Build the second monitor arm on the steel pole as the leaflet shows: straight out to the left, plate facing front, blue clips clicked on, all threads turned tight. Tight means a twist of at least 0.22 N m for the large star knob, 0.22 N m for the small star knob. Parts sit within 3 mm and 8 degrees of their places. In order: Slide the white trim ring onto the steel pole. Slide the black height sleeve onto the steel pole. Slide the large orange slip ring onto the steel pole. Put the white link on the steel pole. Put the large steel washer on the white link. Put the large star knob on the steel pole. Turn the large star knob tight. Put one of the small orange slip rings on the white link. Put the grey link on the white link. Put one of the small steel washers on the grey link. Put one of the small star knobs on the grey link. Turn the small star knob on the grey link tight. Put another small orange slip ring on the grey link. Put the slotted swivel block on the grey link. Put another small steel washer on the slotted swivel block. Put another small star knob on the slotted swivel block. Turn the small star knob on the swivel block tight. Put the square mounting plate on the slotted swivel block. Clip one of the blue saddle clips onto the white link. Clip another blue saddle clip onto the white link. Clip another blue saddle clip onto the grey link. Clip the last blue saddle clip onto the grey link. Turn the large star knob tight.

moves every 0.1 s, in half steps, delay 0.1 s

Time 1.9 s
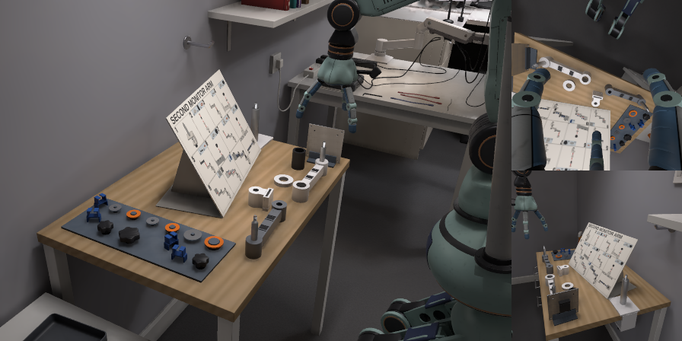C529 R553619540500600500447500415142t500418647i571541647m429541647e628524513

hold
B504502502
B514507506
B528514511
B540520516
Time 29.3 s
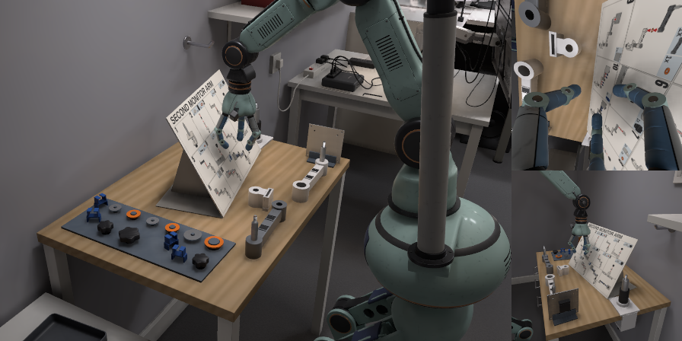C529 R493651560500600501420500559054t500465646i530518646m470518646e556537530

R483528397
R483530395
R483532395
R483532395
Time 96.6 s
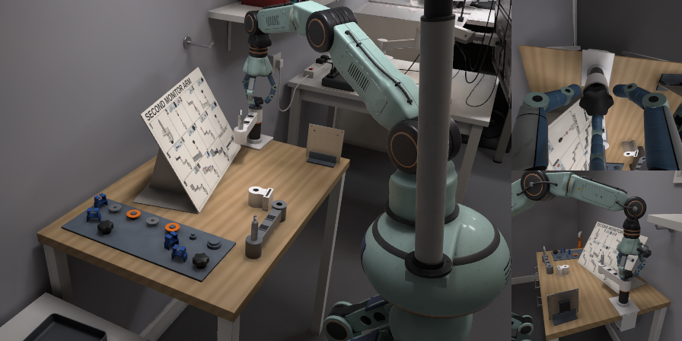C529 R506648642501600501564500423056t500464646i531519646m469518646e550573569

R500500500500456500500
R500500500500416500500
R500500500500398500500
R500500500500396500500
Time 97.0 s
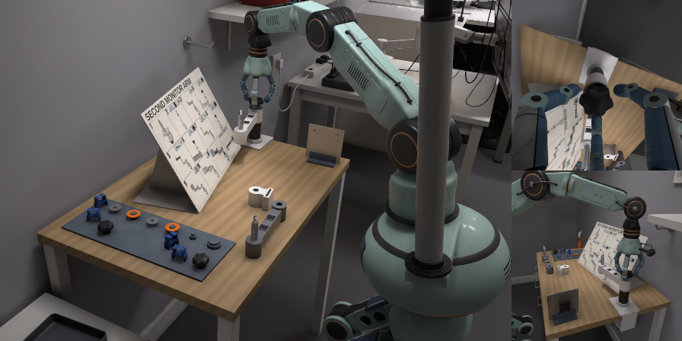C529 R506649642500600501590500457058t500463646i531519646m468519647e550573569

R500500500500396500500
R500500500500396500500
R500500500498394499500
R500500500498394499500
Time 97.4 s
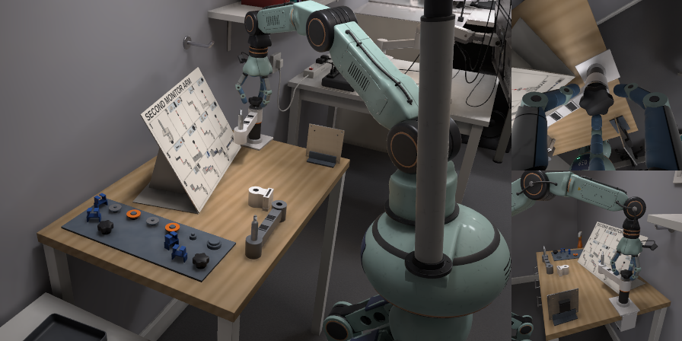C529 R506649642500600501597500524058t500463646i531519646m468519647e550572569

R500500500500396500500
R500500500500396500500
R500500500500396500500
R500500500500394500500
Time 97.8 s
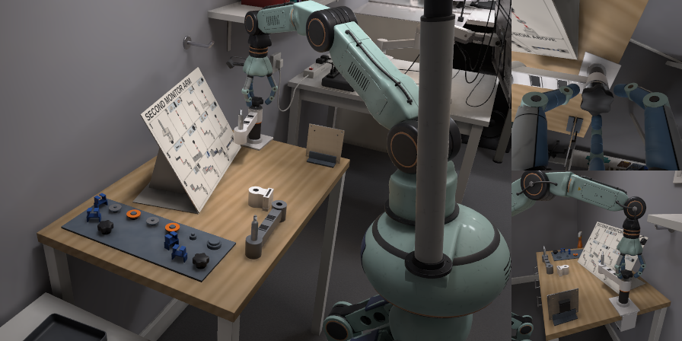C529 R506648642500600501551499586058t500463646i531519646m468519647e550573569

R500500500498396499500
R500500500498396499500
R500500500500396500500
R500500500500396500500
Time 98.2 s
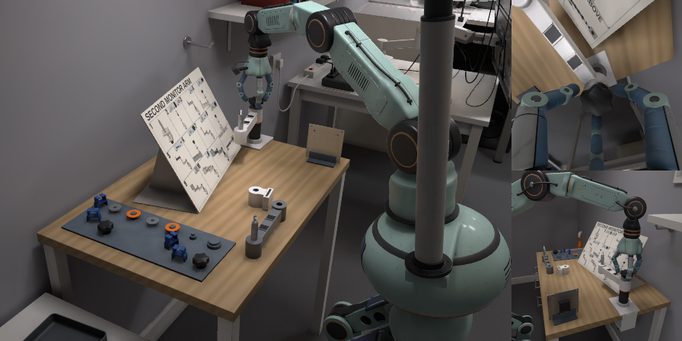C529 R506649642500600500473500596058t500463646i531519646m468519647e550573569

R500500500500394500500
R500500500500396500500
R500500500500396500500
R500500500500396500500
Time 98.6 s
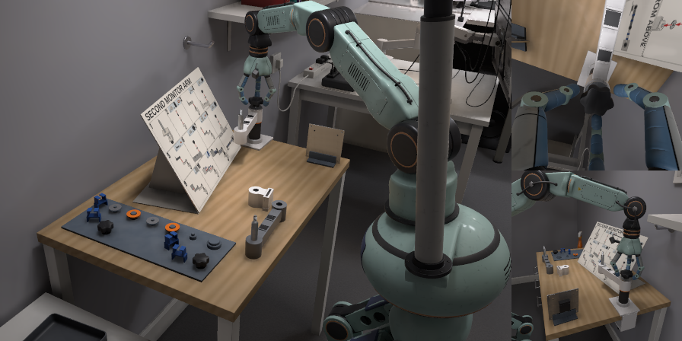C529 R506648642500600501413500549058t500463646i531519646m468519647e550573569

R500500500500394500500
R500500500500396500500
R500500500501396498500
R500500500501396498500
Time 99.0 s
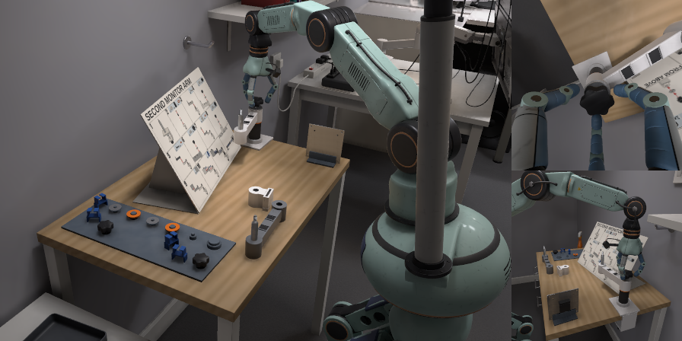C529 R506648642500600500404500472058t500463646i531519646m468519647e550573569

R498500499500394500500
R500500500500396500500
R500500500500396500500
R500500500500394500500
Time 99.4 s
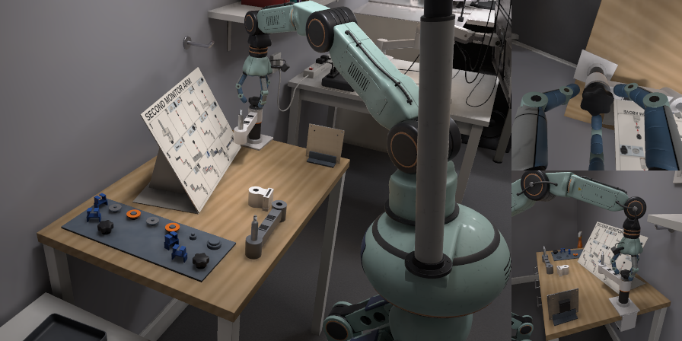C529 R506648642500600501452501412058t500463646i531519646m468519647e550573569

R500500500500394500500
R500500500500402500500
R500500500500438500500
hold
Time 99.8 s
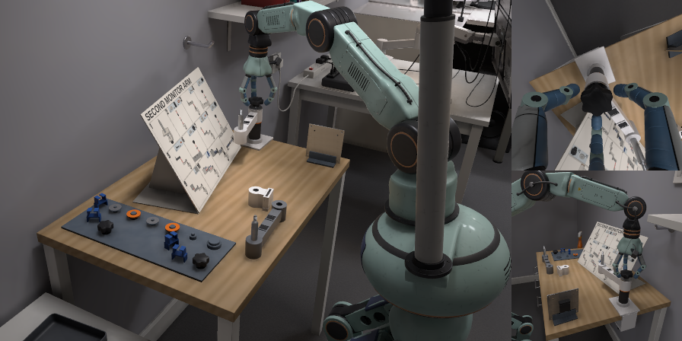C529 R506648642500600501528500404058t500463646i531519646m468519647e550573569

hold
R500500500500500500500t500504500i497497500m504497500
hold
Rt500504500i497497500m505498500
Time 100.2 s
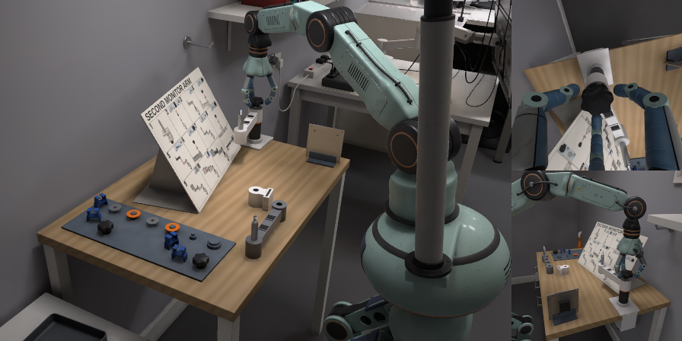C529 R506648642500600501537500407056t500464646i531518646m469518647e550573569

Rt500504500i496498500m505498500
Rt500504500m505498500
Rt500504501i496498501m501500500
Rt500504499i494497499m507496498
Rt500515495i481489492m520488491
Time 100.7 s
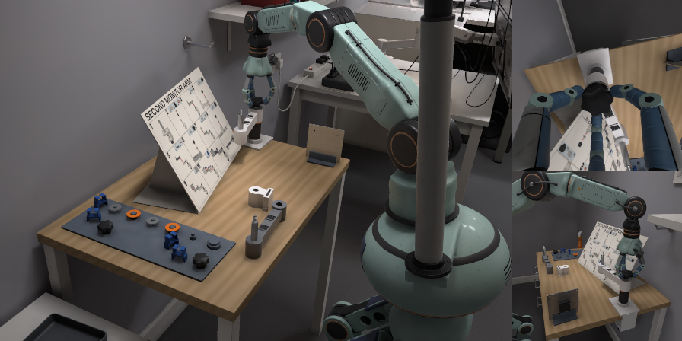C529 R506648642500600501537500407045t500470647i526515647m474515647e550573569

Rt500524488i470483482m532481481
Rt500527487i467481479m534480478
hold
Ri468482480
Rm533480479
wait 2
R500500500500544500500
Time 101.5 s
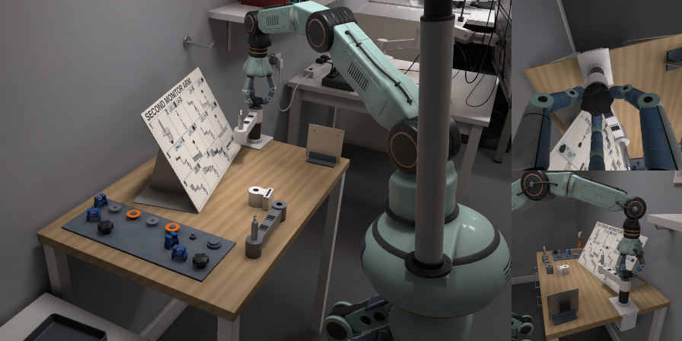C529 R505649642500600500537500407042t500471646i525514646m475515646e550573569

R500500500500588500500
R500500500500604500500
R500500500500606500500
R500498500500606500500
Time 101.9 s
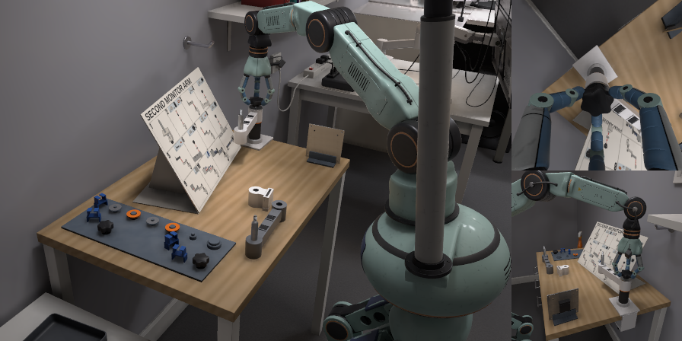C529 R505649642500600500486501401042t500471646i525514646m475515646e550573569

R500498500500604500500
R500498500500604500500
R500498500500606500500
R500498500500604500500
